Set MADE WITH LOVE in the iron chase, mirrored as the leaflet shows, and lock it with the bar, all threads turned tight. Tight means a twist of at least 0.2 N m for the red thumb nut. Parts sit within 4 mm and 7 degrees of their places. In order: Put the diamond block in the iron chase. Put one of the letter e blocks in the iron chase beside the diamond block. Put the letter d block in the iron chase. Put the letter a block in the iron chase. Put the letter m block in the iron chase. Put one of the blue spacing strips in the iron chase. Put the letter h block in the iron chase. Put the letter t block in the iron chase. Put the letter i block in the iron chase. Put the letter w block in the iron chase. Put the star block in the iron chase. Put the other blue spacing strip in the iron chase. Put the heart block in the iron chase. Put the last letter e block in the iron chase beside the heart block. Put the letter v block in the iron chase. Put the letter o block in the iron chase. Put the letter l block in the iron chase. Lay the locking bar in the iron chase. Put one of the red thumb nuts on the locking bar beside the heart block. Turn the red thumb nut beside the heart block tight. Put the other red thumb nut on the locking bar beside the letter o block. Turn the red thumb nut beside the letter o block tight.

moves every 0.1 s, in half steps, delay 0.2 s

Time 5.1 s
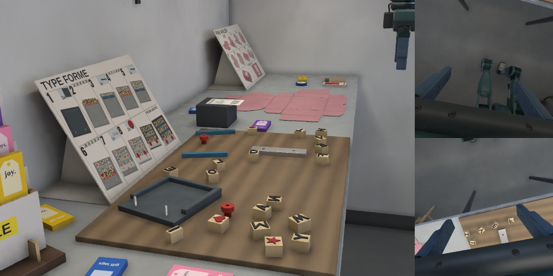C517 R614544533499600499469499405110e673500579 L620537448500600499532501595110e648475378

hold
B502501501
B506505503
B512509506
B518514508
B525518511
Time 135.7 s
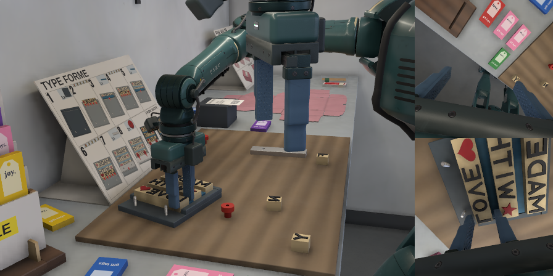C517 R485596458499600499556501583032e525523519 L522537375500600500485500599110e575482323

R500476500
R502456505
R513458521500498500500
R529474544500496500516
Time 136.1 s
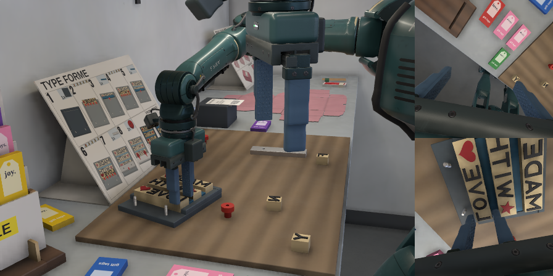C517 R485592458499600499556501583032e525522520 L521537375500600500485500599110e575482323

R548486572500492500500
R562496592500490500500
R567500601500490500500
R569500602501490498500e572492599
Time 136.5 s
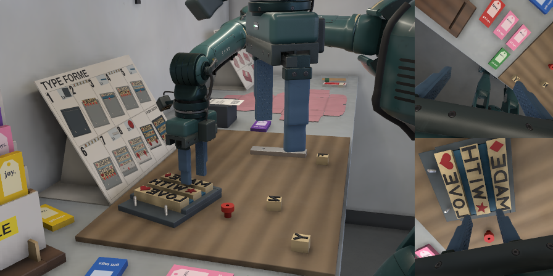C517 R493587470499600499552501585047e530518531 L522537375500600500485500599110e575482323

R570500602501488498500e579492591
R569500602501488498500
R570500604501490498500
R568498603503490499500
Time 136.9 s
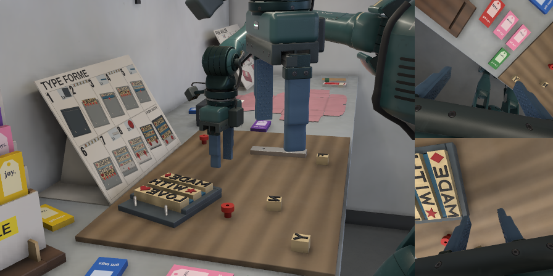C517 R507587492499600499545501589048e544516552 L522537375500600500485500599110e575482322

R569500602503490499500
R569500602501490498500
R570500604501490498500
R570500604501488498500
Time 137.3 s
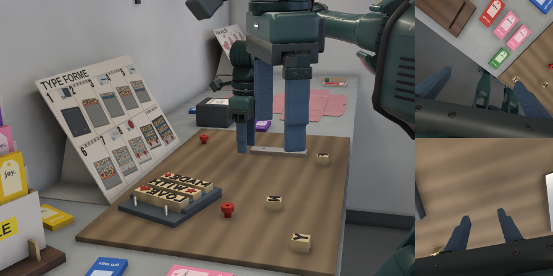C517 R522587514499600499538501592048e568519568 L522537375500600500485500599110e575482322

R569500602501488498500
R566502598503490499500
R555512581503492499500e599530491
R538520555501494498500
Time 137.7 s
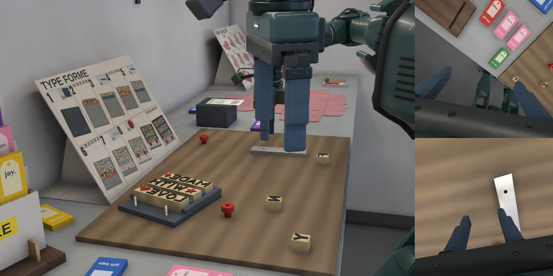C517 R537587536499600499530502595048e597525575 L522537375500600500485500599110e575482322

R518516529
hold
R500502500
hold
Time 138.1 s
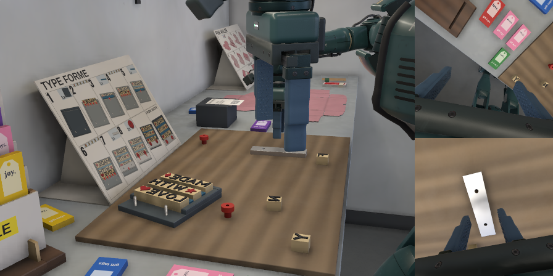C517 R543590546499600499527501596048e613530574 L522537375500600500485500599110e575482322

hold
hold
R499520493
R498540488
R499548493
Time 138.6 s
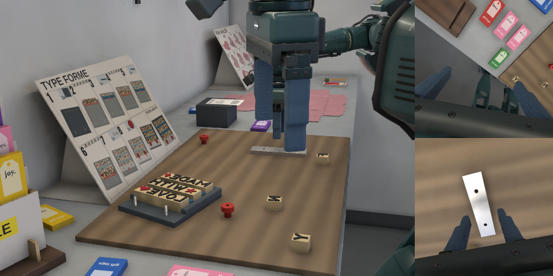C517 R543591546500600499527501596048e613530574 L522537375500600500485500599110e575482323

R499542497
R500528500
R500512500499498502478
hold
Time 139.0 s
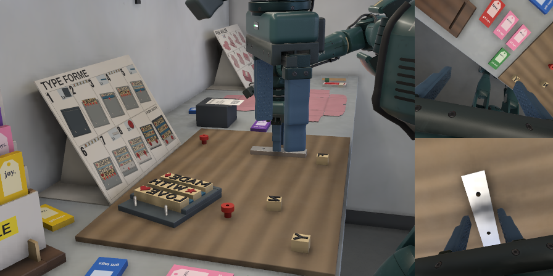C517 R543600544500600499527501596048e610529575 L522537375500600500485500599110e575482323

R501500498500500500500
hold
hold
hold
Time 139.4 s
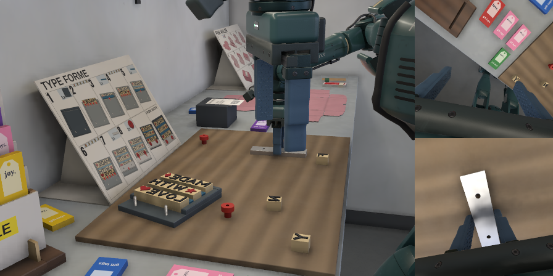C517 R543601544499600499527501596035e610529575 L522537375500600500485500599110e575482323

R500496500
R500470500
R496442498
R483434482502502501500
R466444462500504500500
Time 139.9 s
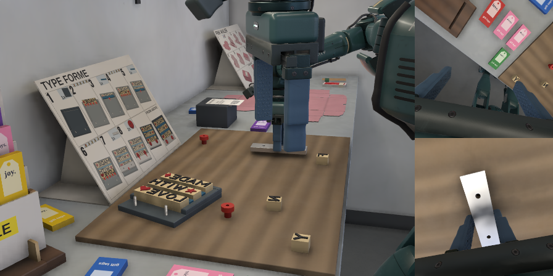C517 R543597544500600499527501596035e611529575 L521537375500600500485500599110e575482323

R443468438500506500500
R429490421500510500500
R424500411500510500500e365466486
R421500409499510502500e367464476
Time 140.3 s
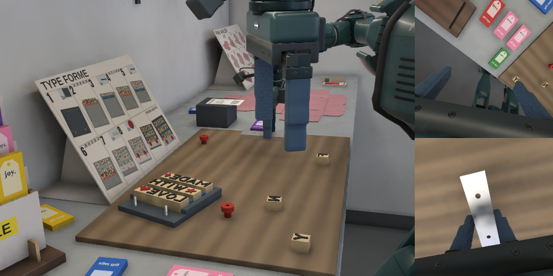C517 R534587534500600500530501595035e601526576 L522537375500600500485500599110e575482323

R422500412499510502500
R424500411497508501500
R422500410497508501500
R422500410499510502500
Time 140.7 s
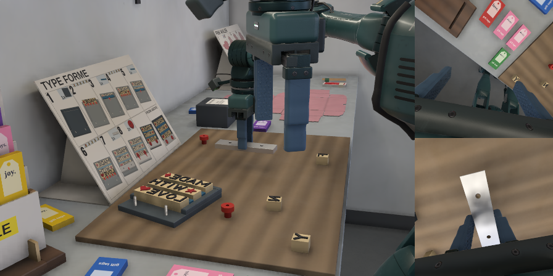C517 R518588515500600500537500593035e572519570 L522537375500600500485500599110e575482323

R424500412499510502500e404490428
R422500412500510500500e410490420
R422500412500510500500e418496415
R424500412499510502500e428502412
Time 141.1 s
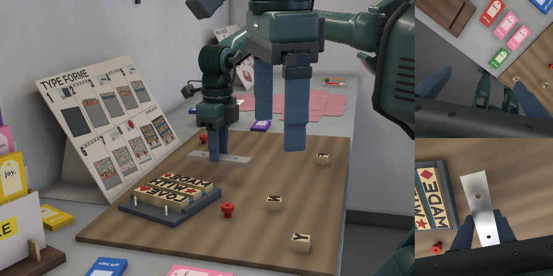C517 R502588495500600499544501590035e549517556 L522537375500600500485500599110e575482323

R424498412499510502500
R423500414499508502500
R421500413499508502500
R425502415500510500500
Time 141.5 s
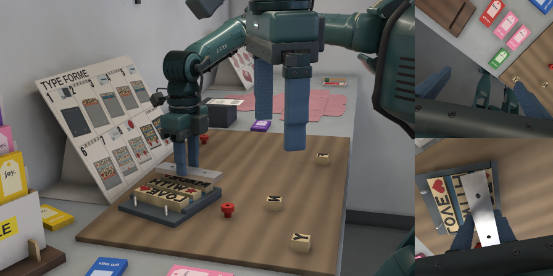C517 R485587476500600500550500586035e533517536 L522537375500600500485500599110e575482323

R440508434500508500500
R459516457499506502500
R478512480
hold
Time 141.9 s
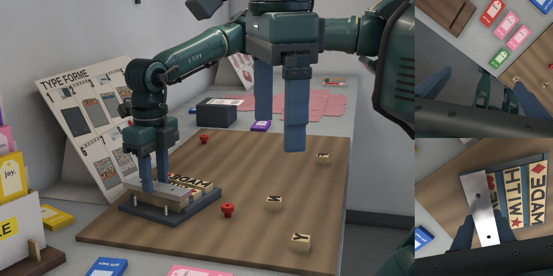C517 R471589459500600500555500583035e524521514 L521537375500600500485500599110e575482323

hold
hold
hold
hold
